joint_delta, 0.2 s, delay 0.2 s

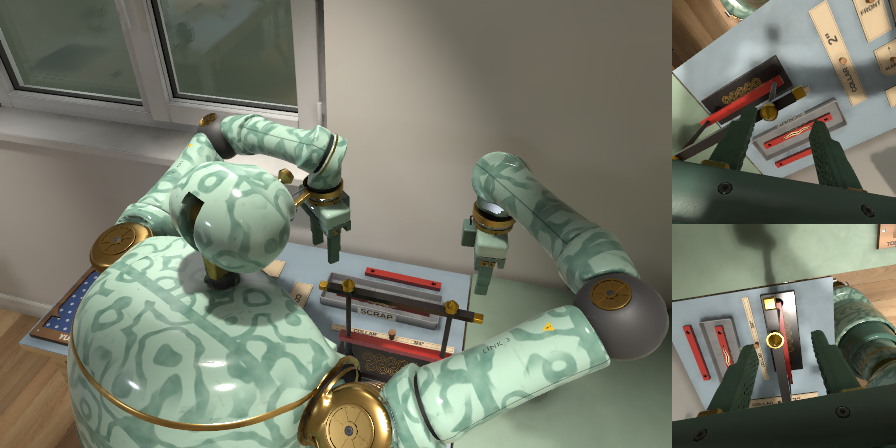R joints 139 41 -118 104 151 -103 149, 463 -214 373, 0 -1 -100, -89 -45 1, 50. L joints 110 22 -74 117 155 -128 -58, 354 54 373, 0 0 -100, 37 93 0, 50. Torso joints 303. Base. Camera -201 -424 1032, 60 49 -64, 62 -78 -1

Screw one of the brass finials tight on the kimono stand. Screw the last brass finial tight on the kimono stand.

done
